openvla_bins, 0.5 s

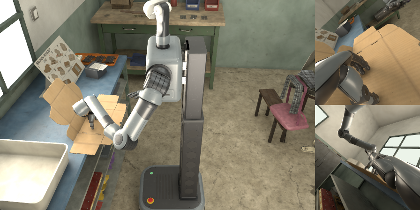R -137 5 1942, -43 88 -20, -32 -35 -88, 28, tips 57 103 74, 33 143 97, 6 153 101, -22 144 97. L -381 103 1721, 4 78 62, 4 62 -79, 62, tips 17 -6 123, 27 -84 125, 6 -84 124, -16 -85 121. Base. Camera 1981, -2 -79 -61

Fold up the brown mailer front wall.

137 202 119 123 127 130 76 128 128 128 128 128 128 128 128 128 128 128 128 128 129 129 128 128 128 124 128 125 128 128 128 128 128 127 128 128 128 128 128 128 128
